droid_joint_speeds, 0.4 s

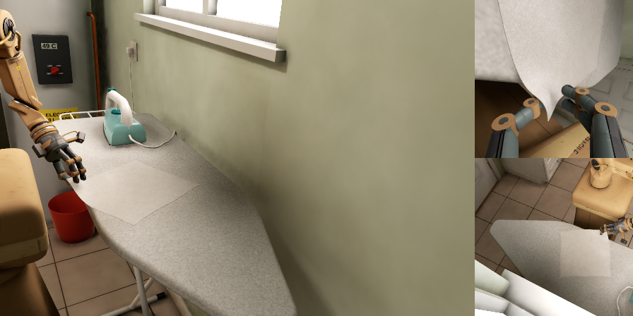R joints -64 57 104 -63 72 143, 271 122 907, 33 -67 -66, 29 -59 75, 16, tips 0 -15 123, 10 16 123, -10 16 123. Torso joints 506. Camera 155 -717 1345, 53 75 -41, 84 -54 9

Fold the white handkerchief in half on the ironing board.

[-0.01, 0.02, -0.03, 0.01, 0.02, -0.01, 1.00, 0.000, 0.018, 0.000, 0.000, -0.016, 0.000, 0.000, -0.016, 0.000, 0.000]
